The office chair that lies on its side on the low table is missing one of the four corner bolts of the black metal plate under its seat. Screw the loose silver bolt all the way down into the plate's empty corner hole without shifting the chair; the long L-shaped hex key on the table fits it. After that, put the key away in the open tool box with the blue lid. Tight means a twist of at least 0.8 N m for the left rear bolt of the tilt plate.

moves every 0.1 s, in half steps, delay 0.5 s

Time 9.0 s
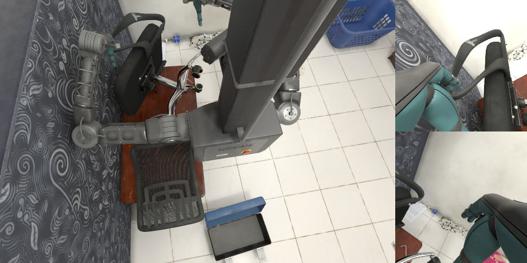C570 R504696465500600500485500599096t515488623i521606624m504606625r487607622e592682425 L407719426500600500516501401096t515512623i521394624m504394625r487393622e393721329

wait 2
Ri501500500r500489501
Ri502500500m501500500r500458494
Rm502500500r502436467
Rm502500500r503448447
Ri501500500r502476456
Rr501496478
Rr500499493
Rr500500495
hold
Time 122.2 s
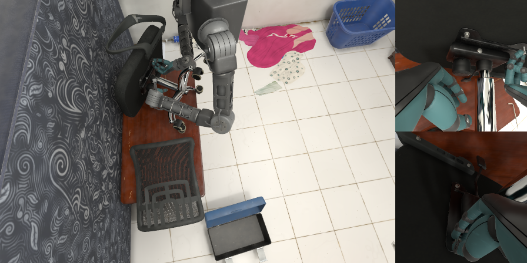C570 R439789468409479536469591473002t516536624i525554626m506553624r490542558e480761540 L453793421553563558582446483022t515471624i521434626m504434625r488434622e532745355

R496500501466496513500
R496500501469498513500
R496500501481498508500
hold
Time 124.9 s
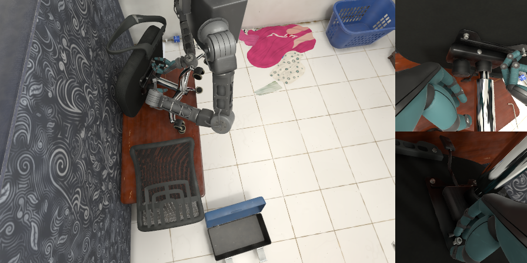C570 R440790467411482541457563436018t516529624i523560624m506564625r490541564e482759547 L453793421553563558583446483022t515471624i521434626m504434625r488434622e532746354

R505498496495502475500
R510496497491506474500
R513492500487510475500i501505501
R518490500481514477500i500501501
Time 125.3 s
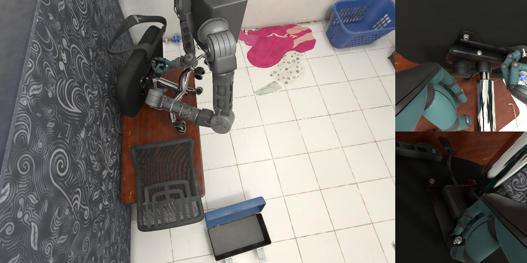C570 R440789468411485542459564435019t515529624i523562625m506565625r490540566e482759547 L453793421553563558583446483022t515471624i521434626m504434625r488434622e532746354

R520490502476518478500i499495500
R523490502476520478500i499494499
R523488502476520478500
R523488502476520478500
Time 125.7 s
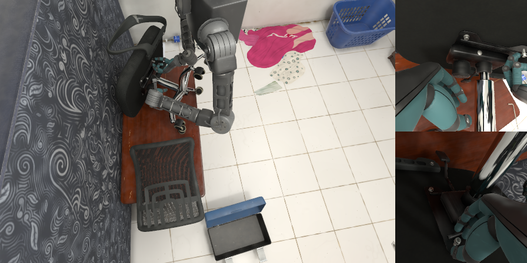C570 R441789467411501545467567433023t515529624i525570626m506565625r490540566e484759548 L453793421553563558583446483022t515471624i521434626m504434625r488434622e532746354

R521490503476520478500i500499500
R521490503476520478500
R521490503478518480500
R518490503480516483500
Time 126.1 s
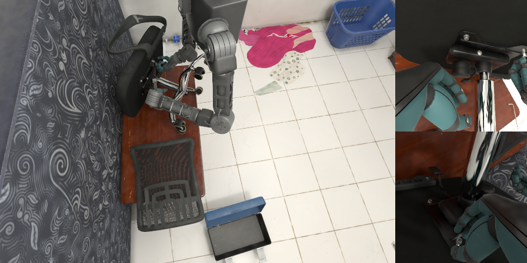C570 R447788468420526554469560426020t515529624i524565625m506565625r490540566e491759547 L453793421553563558583446483022t515471624i521434626m504434625r488434622e532746354

R514494501486512486500
R507496502491508492500
hold
R500500500
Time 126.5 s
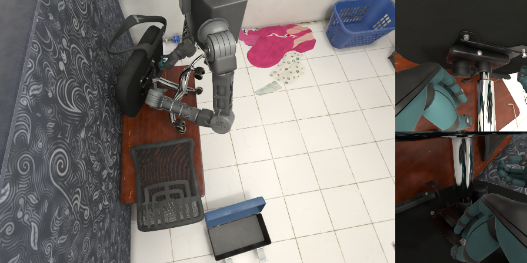C570 R451787469432544558467553422020t515529624i524565625m506565625r490540566e495759547 L453793421553563558583446483022t515471624i521434626m504434625r488434622e532746354

hold
hold
Rt500495501i500506501m500497498
Rt500483503i498520503m499485486
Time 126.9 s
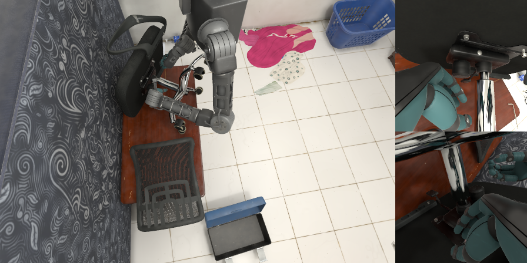C570 R454786469440555558465548419020t515529624i524564625m506565625r490540566e499758547 L453793421553563558583446483022t515471624i521434626m504434625r488434622e532746354

Rt500469501i495532501m500478467
Rt500465498i495532498m501482460
Rt500474496i494522495m501493468
Ri495511497
Rm500500494
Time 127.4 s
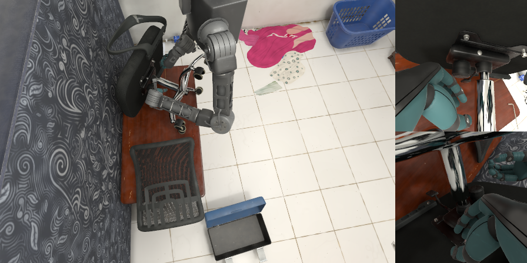C570 R454786469440555559465548419023t515527625i524568626m506563624r490540566e499758548 L453793421553563558583446483022t515471624i521434626m504434625r488434622e532746354

Rm500501496
Rm500501496
hold
hold
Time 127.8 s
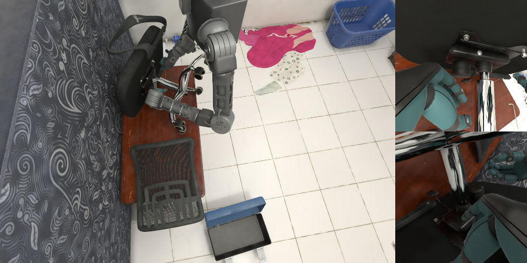C570 R454786469440555559465548419066t515491624i517602625m506542580r490540566e499758547 L453793421553563558583446483022t515471624i521434626m504434625r488434622e532746354

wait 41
Rt500514502i500484502
Rt500517502i500482502
Ri500484501
Rt500510500i500488500
Rt500510500i500488500
Rt500511499i500488500
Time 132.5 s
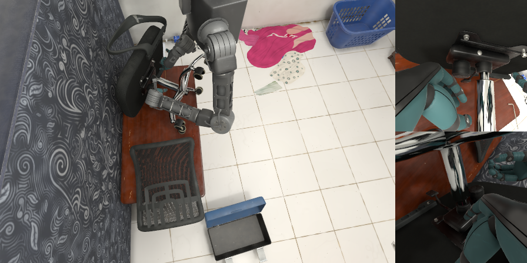C570 R454786469440555559465548420071t515488623i515606623m506543574r490540566e499758548 L453793421553563558583446483022t515471624i521434626m504434625r488434622e532746354

Rt500510500i500488500
Rt500509500i500488500
Rt500509500i500492500
Rt500510500i500494500
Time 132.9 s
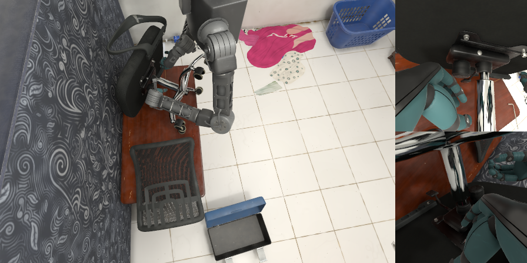C570 R454786469440555559465548420042t515506625i515584625m506543574r490540566e499758548 L453793421553563558583446483022t515471624i521434626m504434625r488434622e532746354

Rt501501500i500498500
Rt501504499i501492499m500500499r500500499
Rt500502500i500499500m500500501r500500501
Rt500506499i500496499m500501500r500500499
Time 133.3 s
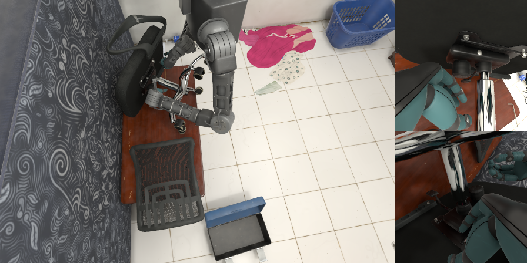C570 R454786469440555559465548420025t515517625i515571626m506543574r490540566e499758548 L453793421553563558583446483022t515471624i521434626m504434625r488434622e532746354

Rt500501500i499502500m500500501r500500501
Rt500501500i500499500
Rt500505499i500495499m500500498r500500499
Rt500501500i500499500m500501500r500500501
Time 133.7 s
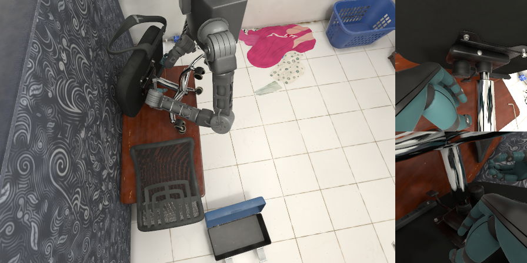C570 R454786469440555559465548420015t515524625i515565626m506543574r490540566e499758548 L453793421553563558583446483022t515471624i521434626m504434625r488434622e532746354

Rt500501500i500502500m500500501r500500501e492500499
R496502498502500499500r500500501
R493502498504500499500
R489504496506500498500
R488504495507500496500
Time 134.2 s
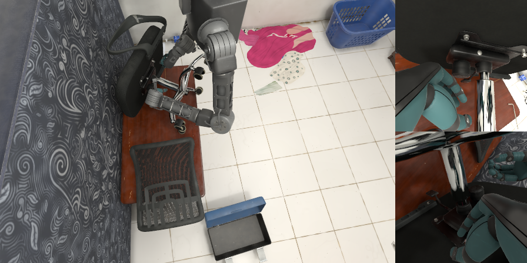C570 R454786469440555559465548420009t515528624i516562625m506543574r490540566e499758548 L453793421553563558583446483022t515471624i521434626m504434625r488434622e532746354

R488504495507500496500
R488502495509502498500
R488504495509502498500
R486504493506500498500
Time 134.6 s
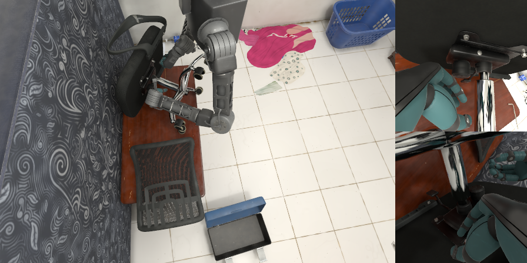C570 R453786469441554559465549420009t515529624i516564625m506543575r490540566e497758547 L453793421553563558583446483022t515471624i521434626m504434625r488434622e532745355

R488504495506500498500
R487504497509500498500
R488504495509500498500
R486504493507500496500
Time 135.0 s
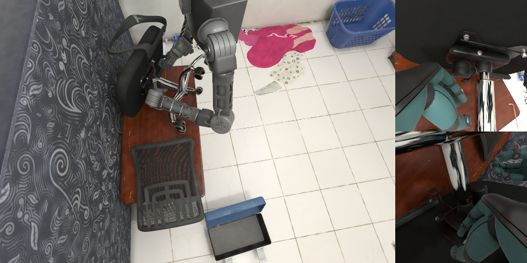C570 R451787468442552563466554423009t515529624i516564625m506543575r490540566e497759543 L453793421553563558583446483022t515471624i521434626m504434625r488434622e532745355

R488504495507502496500
R489504496507502496500
R488504495506500498500
R488504495506500498500
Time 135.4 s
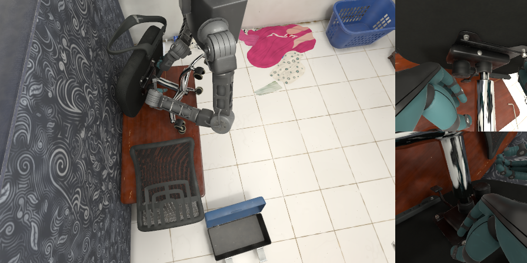C570 R448788467443550565467559426009t515529624i516564625m506543575r490540566e495760540 L453793421553563558583446483022t515471624i521434626m504434625r488434622e532745354

R489502496506500498500
R493502498504500499500
hold
hold
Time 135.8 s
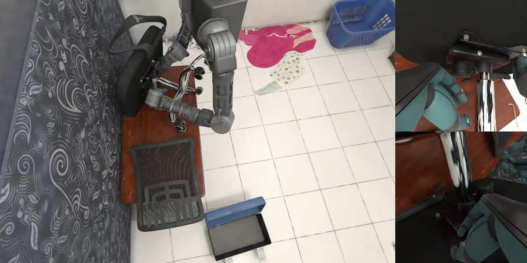C570 R446788466445547569468564430009t515529624i516564625m506543575r490540566e494761536 L453793421553563558583446483022t515471624i521434626m504434625r488434622e532745354

hold
R488500505504500499500i499501500
R479500510507500496500
R481500508
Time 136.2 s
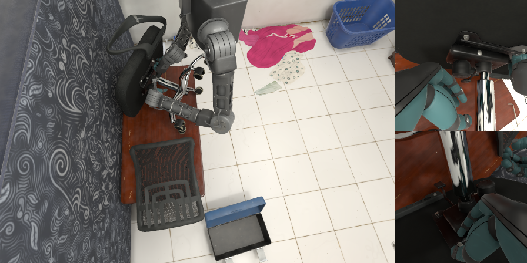C570 R443789465445545570468567433009t515529624i516564625m506543575r490540566e493762533 L453793421553563558583446483022t515471624i521434626m504434625r488434622e532745355

hold
hold
hold
Rt500504500i500496500
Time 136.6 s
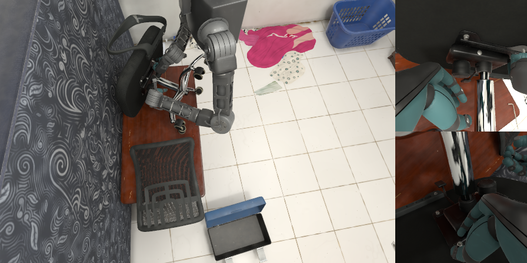C570 R442789466445544571469568434009t515529624i515564625m506543575r490540566e492762533 L453793421553563558583446483022t515471624i521434626m504434625r488434622e532745354

hold
Rt500504500
Rt500503500i501496500
Rt500503500i501496500
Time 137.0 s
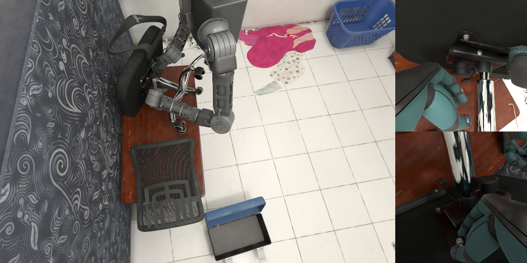C570 R440789467446544572469569435009t515529624i515564625m506543575r490540566e491762533 L453793421553563558583446483022t515471624i521434626m504434625r488434622e532745355

Rt500503500
Rt500503500i500501500
Rt500503500
Rt499504500
Rt500502499i500496499m500500499
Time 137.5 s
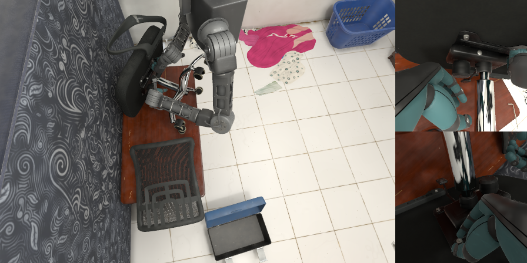C570 R440789467446544572469569435001t515535624i516559626m506543575r490540566e491762533 L453793421553563558583446483022t515471624i521434626m504434625r488434622e532745355

Rt501505498i501492498m500500497r500500498
Rt501504498r500500497
Rt501505498m500500497r500500497
Rt500505498m500500497r500500497
Rm500500497r500500497
Rt499503499i500496499m500500497r500500497
R498498501495500504500m500500497r500501498
R501496504471498512500
R502494509443496522500r500501499
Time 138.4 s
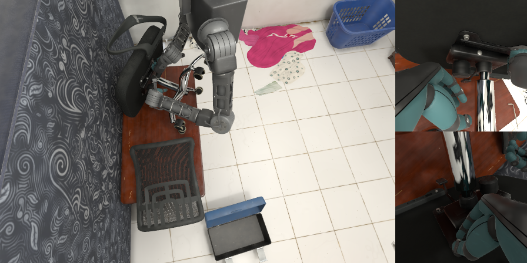C570 R441789467446544572469569435000t516537624i516558625m506543571r490540563e491762533 L453793421553563558583446483022t515471624i521434626m504434625r488434622e532745355

R503494513427492528500
R502496512422492529500t501505499
R501496510421492530500t501505499i501493498m500501499r500501499
R501498510422492529500t501506498i501491497m500501498r500501498e483434613
R501500510427492528500t501508498m500500497e486440590
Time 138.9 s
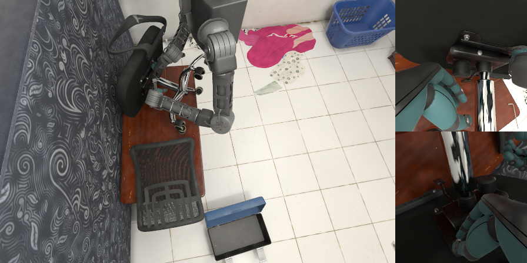C570 R440789466444547568467563430000t515537624i516558625m506544567r490541560e492762536 L453793421553563557583446483022t515471624i521434626m504434625r488434622e532745355

R501502510431492527500t501509497i502490496m500500497r500501498e505452561
R502504506450494518500t501510497r500501498e511472535
R501504502476496509500
Rt502509497
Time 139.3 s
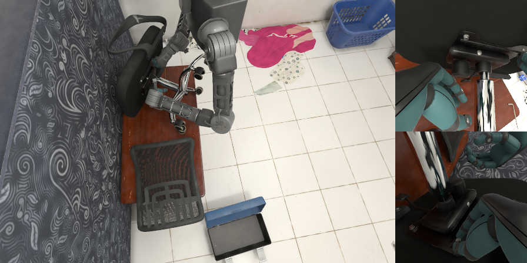C570 R441789467430563535464512407000t515537624i516558626m506544567r490542559e493752562 L453793421553563558583446483022t515471624i521434626m504434625r488434622e532745355

hold
Rt503508498i501492498
Rt501503499i500497499
Rt500499500i500501500
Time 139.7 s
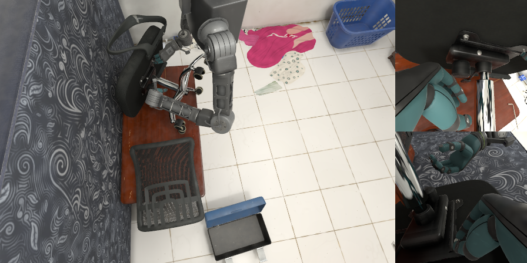C570 R441788468419559503471464411000t514538623i516557625m506545564r490543557e493742576 L453793422553563558582446483022t515471624i521434626m504434625r488434622e532746355

Rt500498500i500503500
Rt500496500i500504500
Rt501493500i499507500m500499503r500499503
Rt501492500m500500504r500498506
Rt501495500m500500504r500497507
Rm500500507r500498506
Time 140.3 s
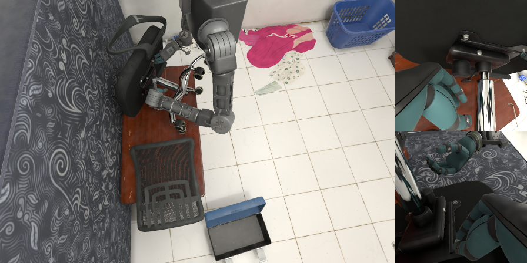C570 R441789468418558501472462412000t513537624i516557625m506545563r490543556e493742576 L453793421553563558583446483022t515471624i521434626m504434625r488434622e532746354

R500500500r500499504
Rt501500501m500500505r500500503
hold
Rm500500502
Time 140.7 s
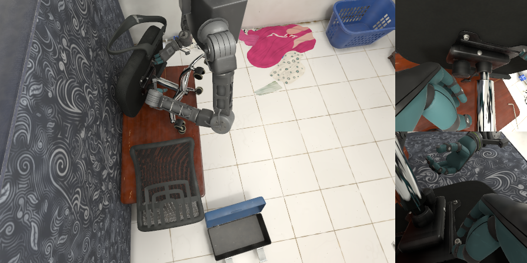C570 R441789468418558501472462412008t514530624i516564625m506544566r490542559e493742576 L453793421553563558583446483022t515471624i521434626m504434625r488434622e532746354

hold
hold
R500502500t500506500i500497501
R500506503
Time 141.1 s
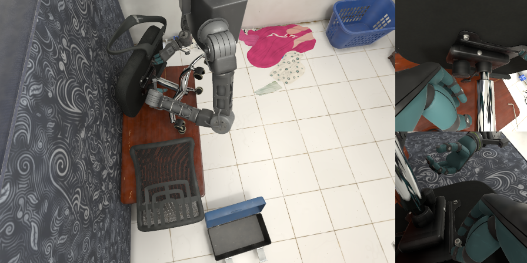C570 R441789468418558501472462412011t515528624i516565625m507544573r490540565e493742576 L453793421553563558583446483022t515471624i521434626m504434625r488434622e532746354

Rt500506500i500496500
Rt500505500i501493500
Rt500505500i501493500
R500500500496500501500t500505500
R500502503474498509500t500502499i500497499
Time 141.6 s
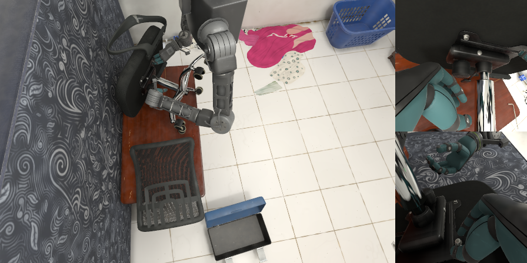C570 R441789468418558501472462412008t515531625i516564626m507544574r490540566e493742576 L453793421553563558583446483022t515471624i521434626m504434625r488434622e532746354

R501504507450496518500t500505498i500493498m500500499r500500499
R499506508435494526500t501510496i502489496m500500497r500500497
R501508507427492528500t501512496i502486495
R500508506422492529500i502486495m500500497r500500497
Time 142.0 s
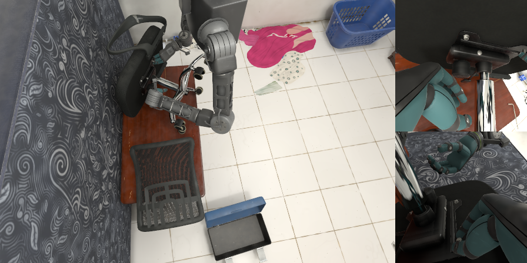C570 R441789468418558500472461412000t515536625i516558627m507544574r490540566e492742576 L453793421553563558583446483022t515471624i521434626m504434625r488434622e532746354

R500508506419492528500m500500497r500500497
R501508504419492528500m500500497
R501510504419492528500m500500497r500500497
R501506504440494522500
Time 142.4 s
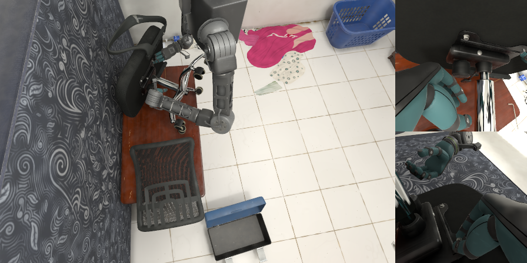C570 R441790468411539477484426435000t515538624i516558626m507544572r490540564e487743575 L453793421553563558583446483022t515471624i521434626m504434625r488434622e532746354

R503502503471498512500t502509497i502489496m500500497r500501497
R501500504t501506498i501494498m500500497
Rt502505499i501496499r500501499
R500500503502500499500t501508498i501495499r500501500
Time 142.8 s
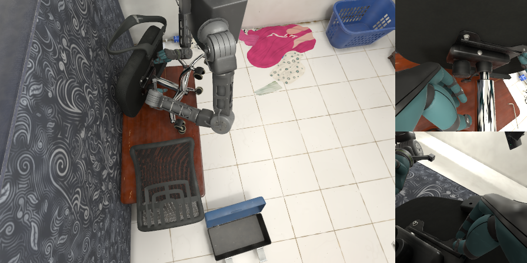C570 R441790468409502458505401485000t515538624i516557626m507544569r490540560e483754560 L453793421553563557583446483022t515471624i521434626m504434625r488434622e532746354

Rt500504499i500497499m500500501
R498502501t499500500i500500499r500499500
Rt500497500i500502500r500499500
R498500501t500495500i500504500
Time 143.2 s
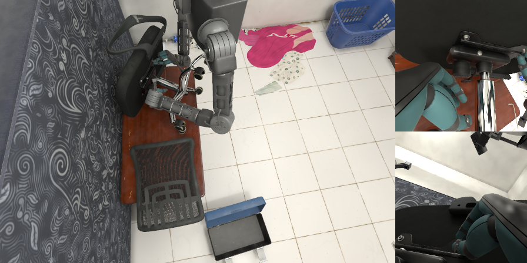C570 R441790468410491457511401498000t515536625i516556626m507544566r490541558e482757554 L453793421553563558583446483022t515471624i521434626m504434625r488434622e532746354

Rt500491500i499508500m500500502r500500502
R498500501t500494499i499508499m500498504r500499505
Rt500496500i499505500r500499506
Rt500499500m500499504r500500505
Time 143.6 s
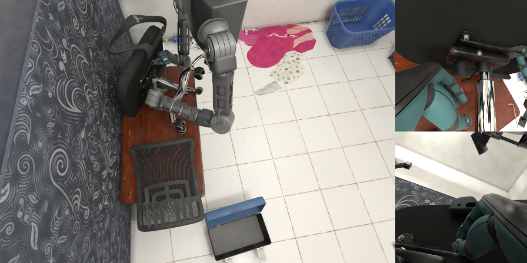C570 R441790468410492457510401498000t515536625i516558626m507544566r490541558e482756554 L453793421553563558583446483022t515471624i521434626m504434625r488434622e532746354

Rt500501500m499501505r500500504
Rt500501500i500499500m500500502
Rm500501502
R502500499m500501501
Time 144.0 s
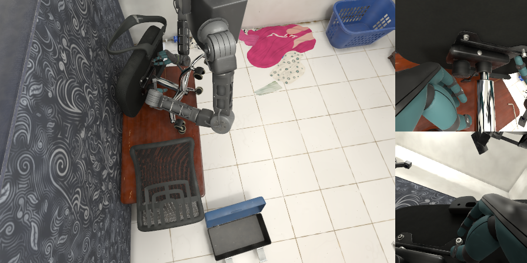C570 R441790468410492457510401497010t515528624i516565625m507543569r490540561e482756554 L453793421553563558583446483022t515471624i521434626m504434625r488434622e532746354

R505500496
R507498496524504491500
R507492496562508477500
R504488499590510467500
R503488500597508463500
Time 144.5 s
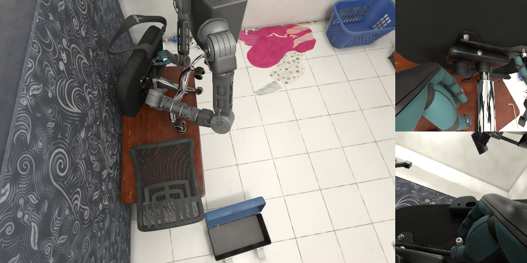C570 R440790468410492457510401497010t515528624i515566626m507543573r490540566e482756554 L453793421553563558583446483022t515471624i521434626m504434625r488434622e532746354

R502490493591506465500
R501490489579506470500e552464537
R501492489568506475500e563482513
R500494494564506477500e565496493
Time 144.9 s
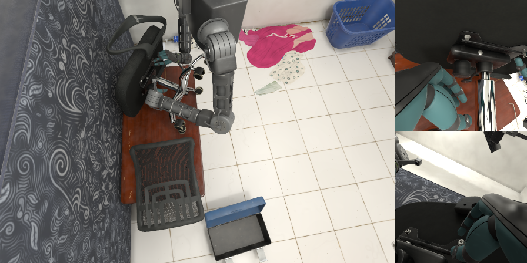C570 R441790467408506460503402479011t515528625i515566626m506544574r490540566e484753561 L453793421553563557583446483022t515471624i521434626m504434625r488434622e532746354

R498496494563504479500e543512480
R496496493562504477500e504526468
R497498490562506477500e477540454
R498500491570506475500e485552426
